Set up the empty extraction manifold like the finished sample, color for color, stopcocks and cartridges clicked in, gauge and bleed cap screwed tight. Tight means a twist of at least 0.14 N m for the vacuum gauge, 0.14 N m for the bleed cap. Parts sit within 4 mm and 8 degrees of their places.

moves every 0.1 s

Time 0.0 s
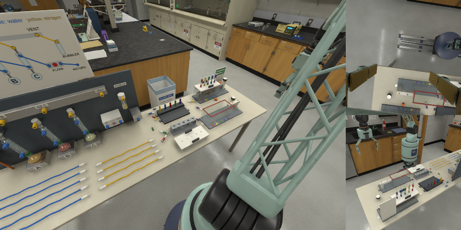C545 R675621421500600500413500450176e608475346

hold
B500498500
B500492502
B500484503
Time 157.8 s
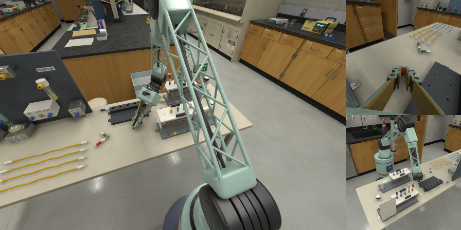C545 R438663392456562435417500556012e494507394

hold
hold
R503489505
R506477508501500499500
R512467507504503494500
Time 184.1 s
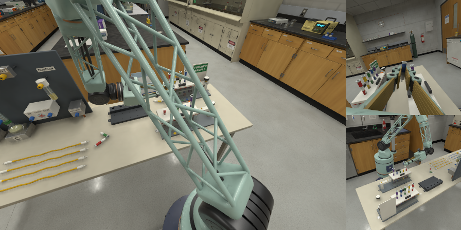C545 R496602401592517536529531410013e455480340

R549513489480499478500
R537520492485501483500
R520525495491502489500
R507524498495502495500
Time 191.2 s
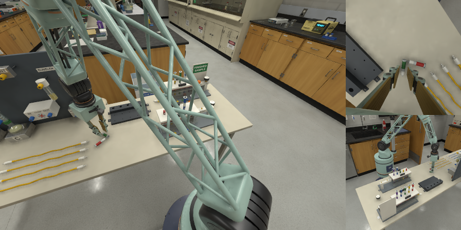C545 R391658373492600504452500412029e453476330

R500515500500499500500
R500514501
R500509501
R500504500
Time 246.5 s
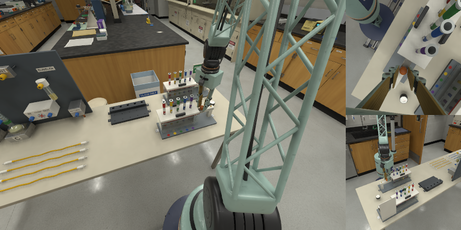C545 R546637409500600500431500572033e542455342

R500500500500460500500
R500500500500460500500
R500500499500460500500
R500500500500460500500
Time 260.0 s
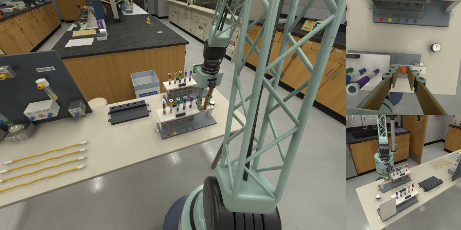C545 R546637409500600500597500526033e542455342

R501475501
R507466509500495500500
R514468520499487500529
R520481526499478500500
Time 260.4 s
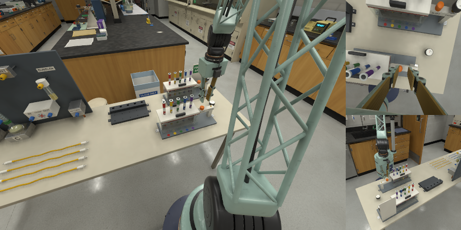C545 R549624413500600501594499534033e543451334

R524497530499472500500
R525509532499469500500
R525513532500468500500
R523515530501468500500
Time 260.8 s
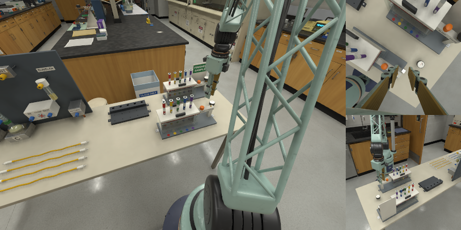C545 R559625426499600499569502572038e549457345

R523518529501469499500
R522520528502469499500
R521523527502469499500
R520527525502470499500
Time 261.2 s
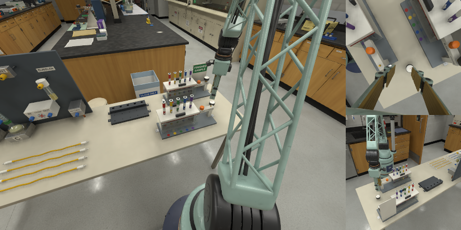C545 R570635440499600498522502597062e555465358

R517531523502472499500
R513532516502481499500
R507529508502491499500
R502523503
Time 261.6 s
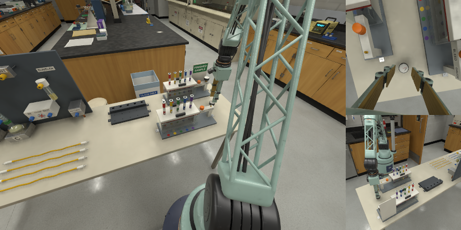C545 R574648445499600498498502600062e559474370

R500516500
R500508500
hold
hold
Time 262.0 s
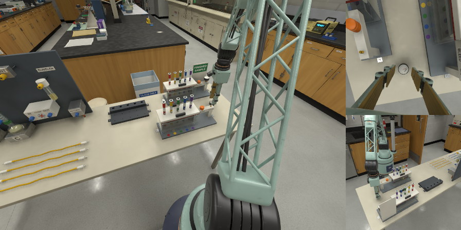C545 R574651445500600499498501600062e559476372

hold
hold
R500506500
R500512500
R500515501
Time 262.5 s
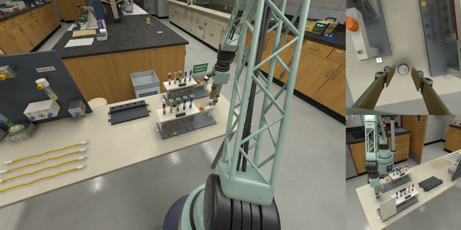C545 R574654445500600500498500600062e560477373

R501513500
R501508500
hold
hold
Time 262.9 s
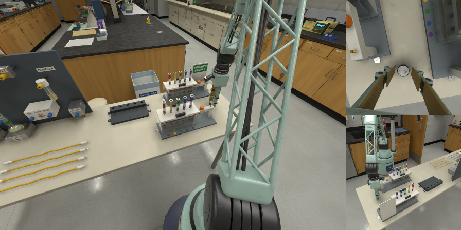C545 R575658446500600500498500600062e560479375

R500500500500500500475
hold
hold
hold
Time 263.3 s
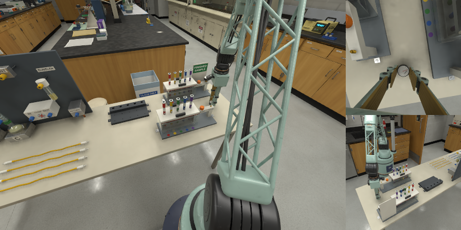C545 R575658446500600500498500600043e560479375

hold
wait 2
R499500500500500500490
hold
R500500500
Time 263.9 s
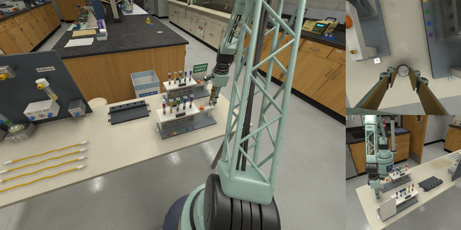C545 R574658446500600500498500600042e560479375

hold
hold
hold
R500487500
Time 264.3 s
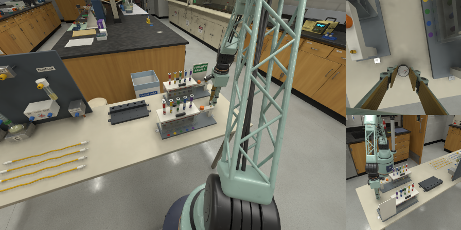C545 R574657445500600499498501600042e560479375

R500474499500497500500
R498468496500486500500
R496474493500475500500
R496480492499470500500
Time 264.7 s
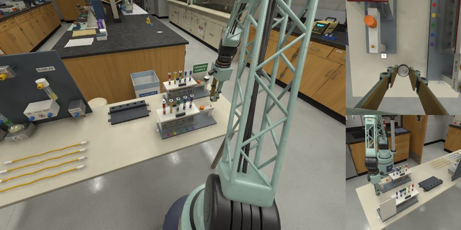C545 R573645444500600501472499596042e558472368

R497485493499468500500
R497488493499468500500
R497489493499468500500
R497489493500468500500
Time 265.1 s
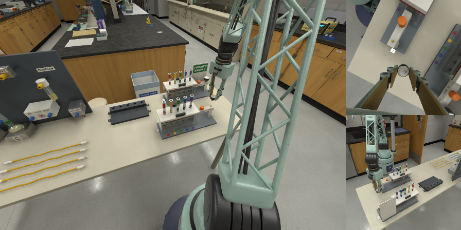C545 R572640441500600500434500575042e557468362

R497489493500467500500
R496489492499468500500
R496491492499468500500
R496491492499468500500
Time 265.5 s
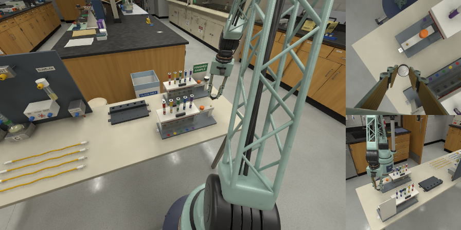C545 R570635437500600500404500528042e555465358

R496490491499467500500
R496490491499467500500
R496490491499468500500
R496491491500468501500
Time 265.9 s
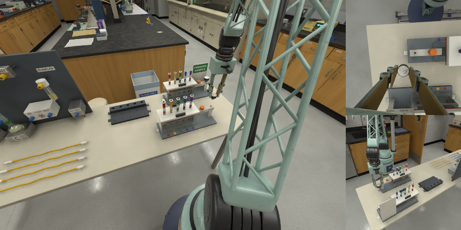C545 R569631433500600500402501479042e554462353

R496492491500468501500
R496491491499467500500
R495491491499467500500
R495492491499468500500
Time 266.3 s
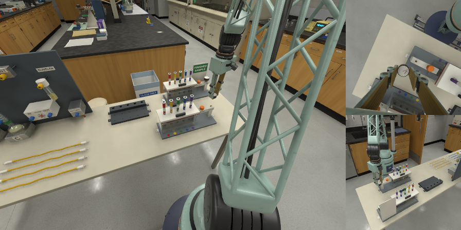C545 R567627429500600500425500434042e553459348

R495492490500468500500
R495492490500468500500
R496492490499468500500
R496493490499468500500
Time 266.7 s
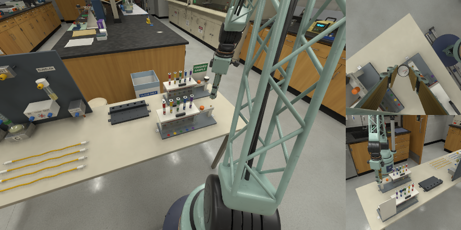C545 R565624425500600500466501406042e551456343

R495493490499467500500
R495493489499467501500
R495494489499468501500
R495494489499468500500
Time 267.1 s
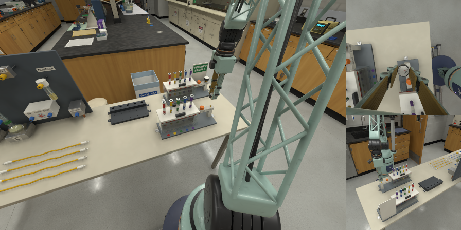C545 R563621420500600500510500400042e550453338

R494494488500468500500
R494496486500469500500
R494499485499470501500
R493506487499476501500
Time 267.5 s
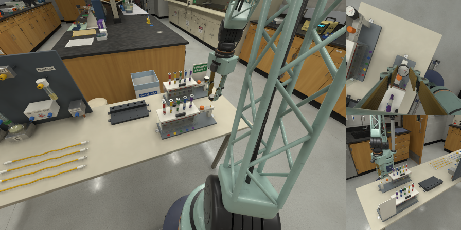C545 R560620414500600500559500419042e548451333

R494513490499483500500
R497515494500491500500
R499514497
R500508500
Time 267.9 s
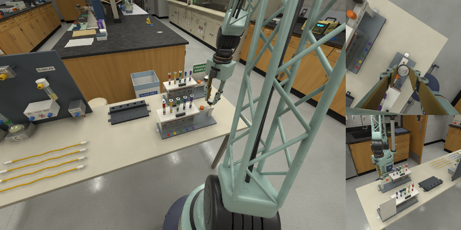C545 R558626411500600500568500427042e548452335

hold
hold
hold
hold
R503501502
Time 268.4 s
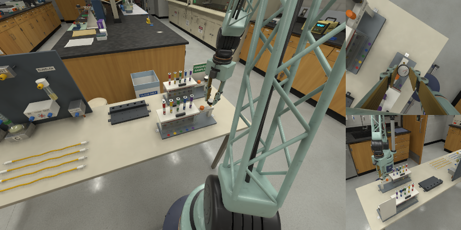C545 R559626412500600500568500426042e548452336

R506503505
R507504507
R507504507
R505504504
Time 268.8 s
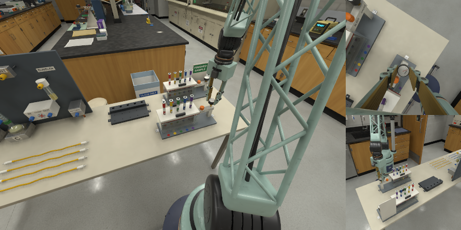C545 R561628414499600500568500426042e550454339

R503505502
R502505501
R501505500500499499500
R500504500
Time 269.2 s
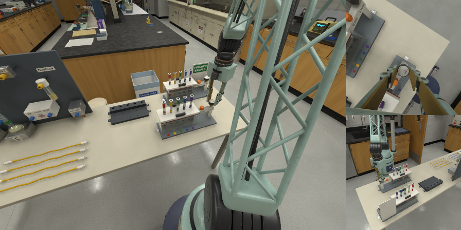C545 R562630415500600500568500427042e550455341

R500503500
R500503500
R500502500
hold
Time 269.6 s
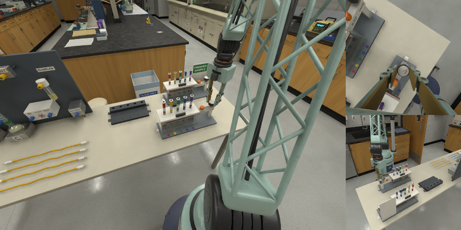C545 R562632415500600500568500427042e550455342

hold
R500500500500517500500
R500500500500534500500
R500500500500539500500
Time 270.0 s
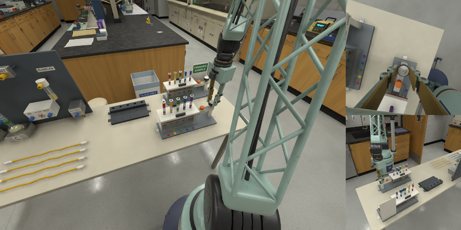C545 R562632415500600500541500409042e550455342

R501500500500539500500
R501500500500540500500
R500500500500540500500
R500500500500540500500
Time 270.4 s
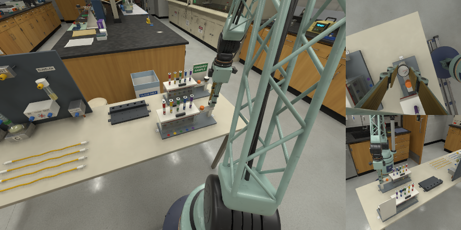C545 R562632415500600500481500402042e550455342

R500500500501540500500
R501500500500539500500
R501500500500539500500
R500500500501540500500
